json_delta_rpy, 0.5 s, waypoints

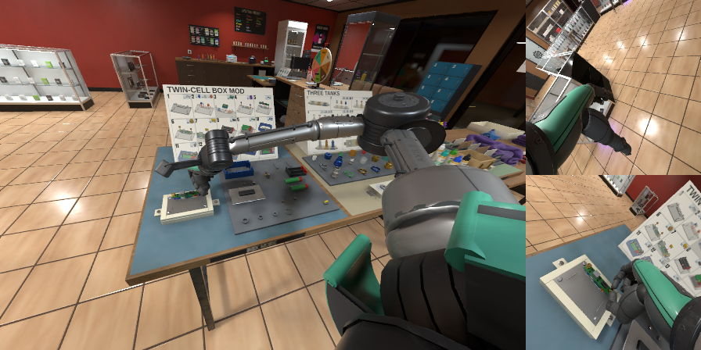R 535 -194 37, 6 1 -100, 100 -4 6, 0, tips 17 36 107, 19 55 108, 6 44 72, -10 40 65, -21 40 59. L 477 359 298, 0 0 -100, -85 -53 0, 96, tips 15 12 123, 21 -106 124, 4 -106 125, -13 -107 122, -28 -104 102. Base. Head -40 30. Camera 130 -59 400, 59 -56 -59, -64 -76 9

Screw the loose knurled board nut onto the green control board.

{"right": {"position": {"x": -0.3, "y": 1.0, "z": -0.8}, "rotation": {"roll": -0.1, "pitch": 0.3, "yaw": -0.4}, "grip": 0.05, "thumb": {"thumb_x": -2.0, "thumb_y": -2.9, "thumb_z": -1.0}, "index": {"index_x": 3.2, "index_y": 4.0, "index_z": -0.3}, "middle": {"middle_x": 0.0, "middle_y": 0.0, "middle_z": -0.8}, "ring": {"ring_x": 0.0, "ring_y": 0.0, "ring_z": -0.1}, "little": {"little_x": 0.3, "little_y": 0.0, "little_z": 0.2}}, "left": {"position": {"x": -0.1, "y": 0.0, "z": -0.4}}, "base": {"forward": -0.3, "left": 0.1, "turn_left": 0.0}}
